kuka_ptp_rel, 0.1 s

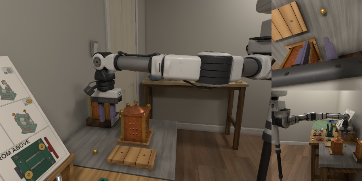R joints -55 92 88 74 -92 -92 75, 826 189 922, 0 -1 -100, 100 -7 0, 34. Torso joints 634. Base. Camera 557 794 1188, 24 -94 -23, -97 -24 -2

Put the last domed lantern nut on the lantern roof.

PTP_REL {A1 1.54, A2 -0.46, A3 1.04, A4 -4.15, A5 0.33, A6 0.85, A7 -6.86}
SET_torso({t1 -3.3})
